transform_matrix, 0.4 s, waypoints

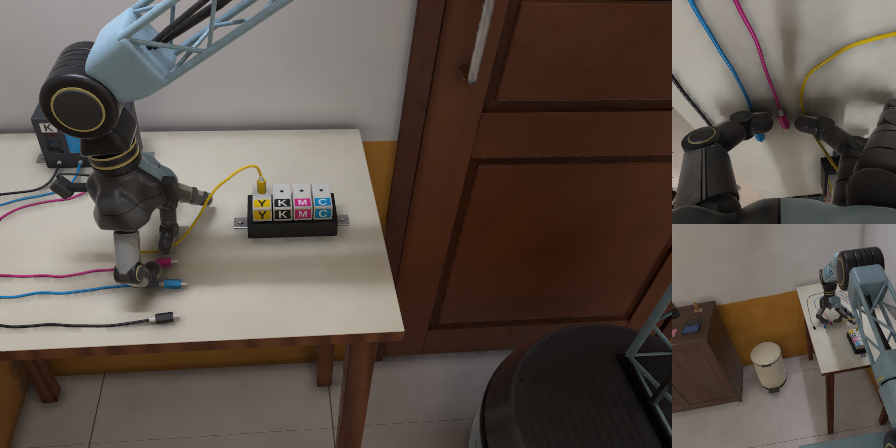R 907 -46 11, -14 -1 -99, -24 -97 4, 25, tips 0 -25 158, 30 125 157, 0 23 160, -30 123 158. Base. Camera 744 563 634, -10 -73 -67, -99 9 5
matrix: 0.959 -0.245 -0.140 0.907 -0.248 -0.969 -0.005 -0.046 -0.134 0.040 -0.990 0.011; gripper: 0.025; thumb: 0.000 -0.025 0.158; index: 0.030 0.125 0.157; middle: 0.000 0.023 0.160; ring: -0.030 0.123 0.158
base: 0.000 0.000 0.000

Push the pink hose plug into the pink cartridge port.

matrix: 0.960 -0.245 -0.138 0.907 -0.248 -0.969 -0.005 -0.046 -0.132 0.039 -0.990 0.008; gripper: 0.024; thumb: 0.000 -0.024 0.158; middle: 0.000 0.022 0.160; ring: -0.030 0.126 0.157
